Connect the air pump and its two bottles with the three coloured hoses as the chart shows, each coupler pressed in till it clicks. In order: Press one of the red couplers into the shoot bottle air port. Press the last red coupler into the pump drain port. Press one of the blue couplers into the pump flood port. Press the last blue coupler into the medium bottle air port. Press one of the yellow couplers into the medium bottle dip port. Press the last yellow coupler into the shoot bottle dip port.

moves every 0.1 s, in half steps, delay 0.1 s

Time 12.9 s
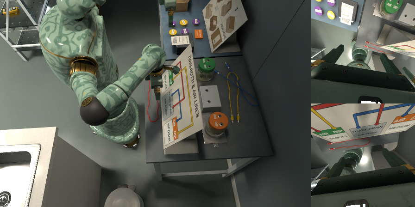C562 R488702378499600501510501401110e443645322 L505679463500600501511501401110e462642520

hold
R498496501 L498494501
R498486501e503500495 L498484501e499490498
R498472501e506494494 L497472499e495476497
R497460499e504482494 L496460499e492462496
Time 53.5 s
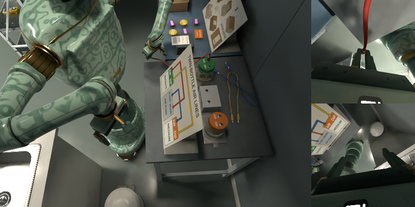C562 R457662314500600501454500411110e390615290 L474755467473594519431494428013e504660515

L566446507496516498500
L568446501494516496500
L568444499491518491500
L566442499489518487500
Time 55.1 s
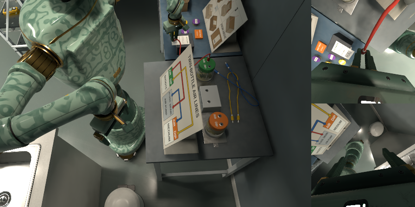C562 R457662314500600501454500411110e390615290 L513721468500600500409500458013e489643534

L542484479496502498500
L557478464492502495500
L562476455488504495500
L562474447487506493500e535488467
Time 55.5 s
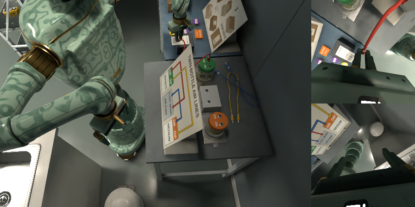C562 R457662314500600501454500411110e390615290 L521718464501600497409500459013e493643531

L561474441487506491500
L559476439485506491500
L557480436485506493500
L557482434485504493500
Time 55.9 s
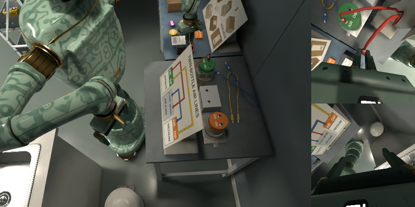C562 R457662314500600501454500411110e390615290 L533713453506599489407501462013e501641523

L556484432485504493500
L554488432484502495500
L552492430484502495500
L548498428484500497500
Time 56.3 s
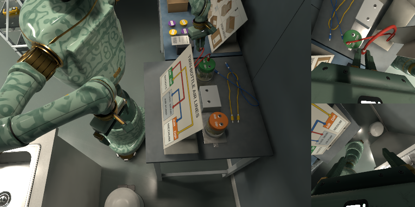C562 R457662314500600501454500411110e390615290 L547709437510597476406501465013e508641514

L544502425484498497500
L538510421486498497500
L530518422486498497500
L525526420484498497500
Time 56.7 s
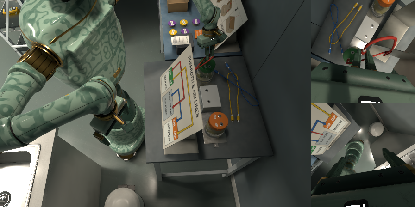C562 R457662314500600501454500411110e390615290 L556710420512593466406499465013e514644502

L520530421484498497500e515526443
L518538423482500497500e510526447
L514542425482502495500e506538448
L510550431481506492500e500550456
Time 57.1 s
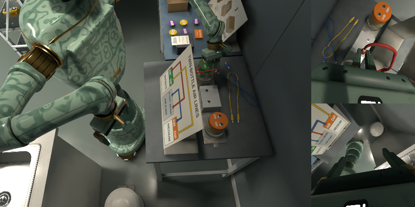C562 R457662314500600501454500411110e390615290 L561716403514589456406497465013e517649489

L507558438479510490500
L500566450479510490500
L493572461483508491500
L488570477489504491500
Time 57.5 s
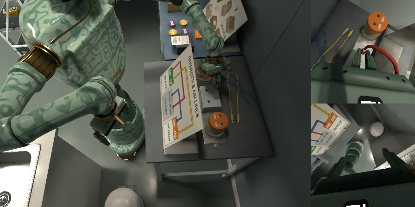C562 R457662314500600501454500411110e390615290 L563728389515581443404498471013e516661480

L483564489493502493500
L482554497494500496500
L486540503498498498500
L490522503
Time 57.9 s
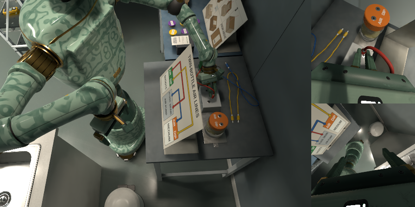C562 R457662314500600501454500411110e390615290 L560741386518576437404501474013e513671477

L496506502500498500500
L498502500
hold
hold
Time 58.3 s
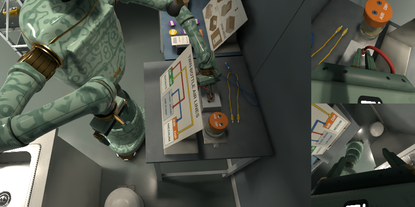C562 R457662314500600501454500411110e390615290 L559744386519576438404501472013e513672477

hold
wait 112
L494504498
L492512495502500498500
L494516496
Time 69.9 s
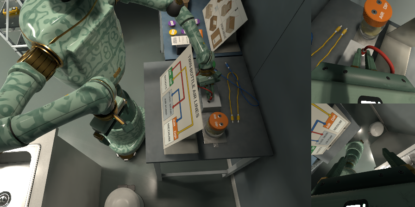C562 R457662314500600501454500411110e390615290 L559745386519576438404501472013e513672477

L498514500500498500500
L500512502
L500510502
L498508500
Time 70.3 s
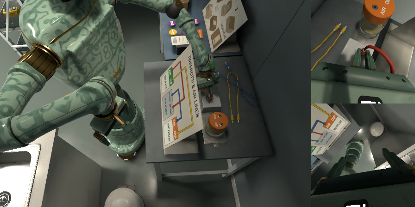C562 R457662314500600501454500411110e390615290 L558748385519576438404501472013e512674475

L498506500
L500504500
hold
hold
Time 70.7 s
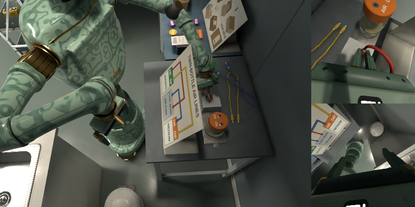C562 R457662314500600501454500411110e390615290 L558749385519576438404501472013e512675475

hold
L500506500
L500512500
L500514500
L500516500
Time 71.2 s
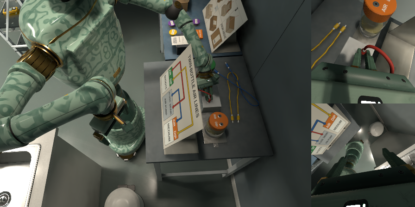C562 R457662314500600501454500411110e390615290 L558750385519576438404501472013e511675474

L500518500
L500524500
hold
hold
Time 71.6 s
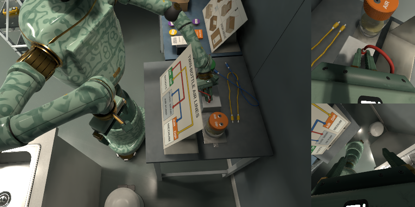C562 R456662314500600501454500411110e390615290 L558752385520575437404501472013e510677474

L500510500
L500504500e504492494
L500502500
L500498500
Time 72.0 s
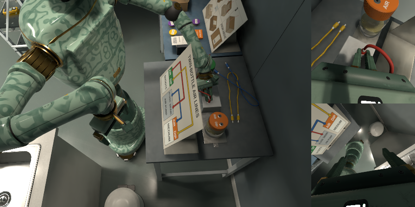C562 R457662314500600501454500411110e390615290 L558752385520576438404501472013e511677474

hold
hold
L500498500500500500515
hold
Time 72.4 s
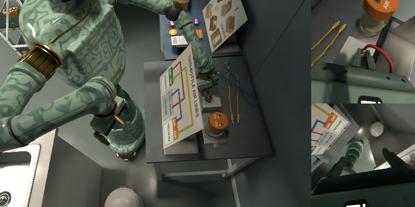C562 R457662314500600501454500411110e390615290 L558752385519576438404501472013e511676473

hold
hold
L500496502
L497482512502502500500
L494464524504504500500
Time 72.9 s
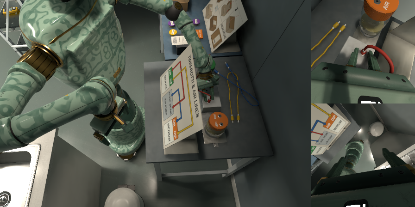C562 R457662314500600501454500411110e390615290 L558751385519576438404501472028e511676473

L497446532510506505500
L503436536515506507500
L513430537523502512500
L523432536529500514500
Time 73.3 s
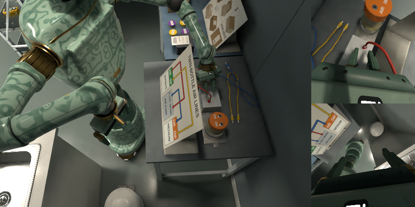C562 R457662314500600501454500411110e390615290 L558741391515581443403501475028e514668480

L529438532531498515500
L534444531531494513507
L531448533533490511500
L531450539533488509508
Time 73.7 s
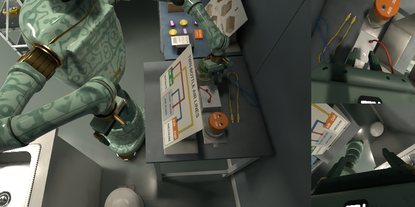C562 R457662314500600501454500411110e390615290 L565727400508593465404497471035e518657477

L525456544532486507500e507456468
L518462546528482506507e506462474
L512472545525482508500e502472478
L505482541521486510507
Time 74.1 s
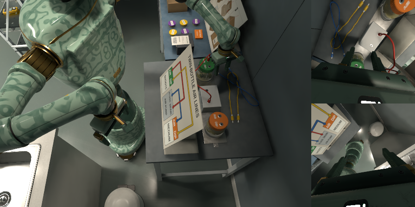C562 R457662314500600501454500411110e390615290 L570719408506599485408500462049e519648470

L499494534517490509500
L496502526515492507500
L497504514510496505500
hold
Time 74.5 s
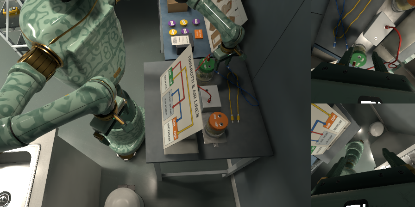C562 R457662314500600501454500411110e390615290 L570717416500600500412500453056e519646467

hold
hold
hold
hold
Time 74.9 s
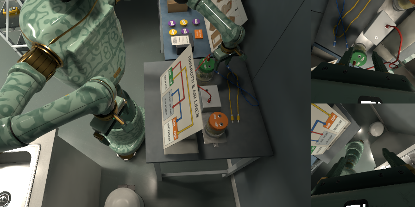C562 R457662314500600501454500411110e390615290 L570717416500600500412500453056e519646466

hold
hold
hold
hold
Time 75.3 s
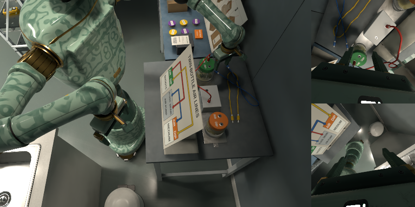C562 R457662314500600501454500411110e390615290 L570717416500600500412500453056e519646466

hold
L500498504
L499498508500498500500 B500500498
L499498514 B501499495
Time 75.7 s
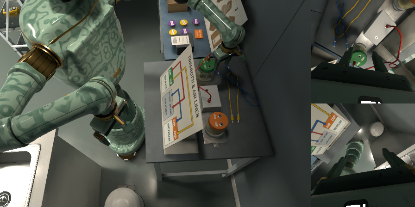C562 R457662314500600501454500411110e390615290 L570717416500600500412500453056e519646466

L496500522500496500500 B501499492
L496500528500496500500 B502499490
L496498532500496500500 B502499487
L498498538500494500500 B503498485
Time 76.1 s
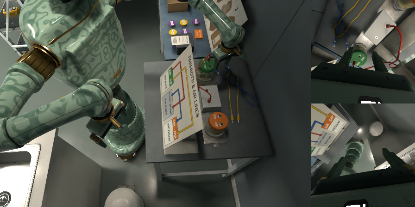C562 R454662312500600501452500412110e387615290 L570717416500600500412500453056e521645468

L496498544500492500500 B503498484
L496498548500492500500 B503498482
L497498552500492500500 B503498480
L493498556500492500500 B503498479
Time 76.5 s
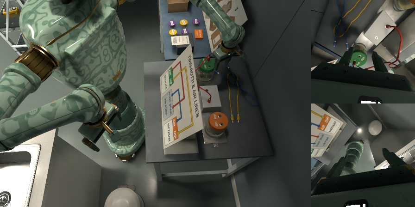C562 R449662308500600501447501415110e381615290 L570717416500600500412500453056e524644471

L494500558500492500500 B504498478
L495500560500492500500 B504497477
L494500560500490502500 B504497477
L493498560500490502500 B504497477
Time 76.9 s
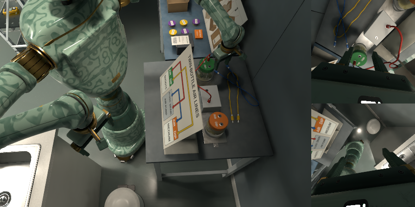C562 R443662304500600501442500419110e374615291 L570717416500600500412500453056e527643473

L494498561500490500500e490488553 B504498476
L496498561500492500500 B504498477
L494498559500492500500 B503498478
L495500557500492500500 B503497478
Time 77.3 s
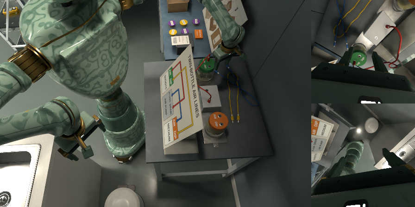C562 R436662301500600501437501422110e366615292 L570717416500600500412500453056e530642475

L493500551500492500500 B503497479
L494498548502492500500 B504498481
L498498545502492500500 B503498483
L500500541500494502500 B503498485
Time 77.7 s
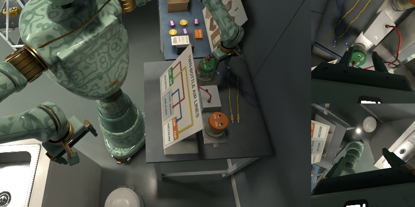C562 R429662298500600501432501426110e358615293 L570717416500600500412500453056e532641476

L497500535500496502500 B502499487
L496498528500496500500 B502499489
L497500523500496500500 B501499491
L498500517 B501499494
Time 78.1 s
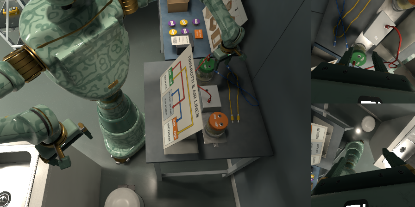C562 R425662296500600501429500429110e354615294 L570717416500600500412500453056e533641476

L500500510500498500500 B501500496
L499498506
L498500507 B500500499
L496500509 B501501497
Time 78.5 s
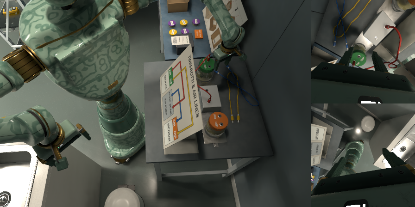C562 R424662295500600501428500430110e352615294 L570717416500600500412500453056e533641476

L493498514500498500500 B502502494
L492498518500496500500 B503502492
L491500523500496500500 B504502491
L489500528500496500500 B504503488
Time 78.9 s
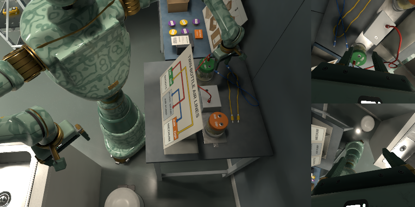C562 R422662295500600501427500432110e351615295 L570717416500600500412500453056e534641477

L486500533500494500500 B505503486
L484498538500494500500 B506504485
L483498541500494500500 B506504484
L484500543500492500500 B507504482
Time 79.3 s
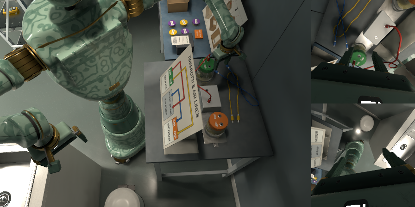C562 R420662294500600501424501435110e349615297 L570717416500600500412500453056e536642479

L481500546500492500500 B507505480
L478500548501492502500 B508505479
L478500552501492502500 B508505478
L478500555502490499500 B509506477
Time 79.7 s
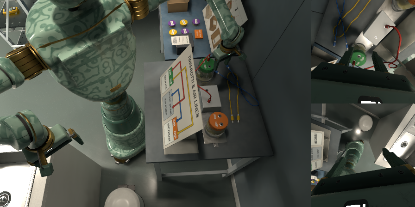C562 R417662293500600501421501439110e346615300 L570717416500600500412500453056e539642480

L476498554502490499500 B509506477
L476498557500490500500 B509506476
L477500558500490500500 B509506476
L475500557500490500500e461506550 B509506476
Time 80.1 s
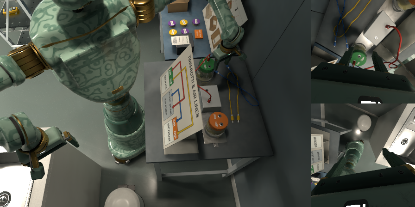C562 R413662292500600501416500445110e343615304 L570717416500600500412500453056e541642481

L476500556501490502500e459510548 B509506476
L476498555501492502500 B509506476
L477498555500492500500 B508505477
L478500555500490500500 B508505478
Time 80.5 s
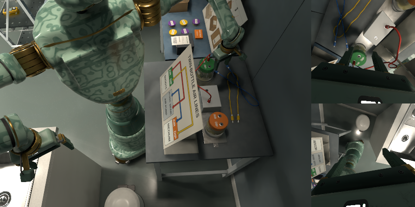C562 R408662291500600501413500451110e340615308 L570717416500600500412500453056e543644482

L479500551500490500500 B508505478
L479500547500492500500e461504537 B508505479
L482500544500494500500e461506536 B507505481
L484498541501494502500e465504531 B507505482
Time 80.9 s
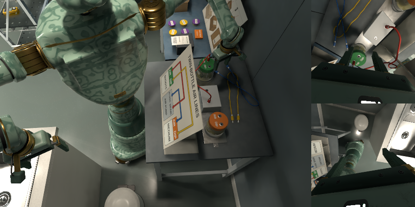C562 R404662290500600501410500457110e337615312 L570717416500600500412500453056e542644482

L484498541501494502500e466502529 B506504483
L484500537502494499500 B506504485
L487500531502494499500 B505503487
L489498525500494500500 B504503489
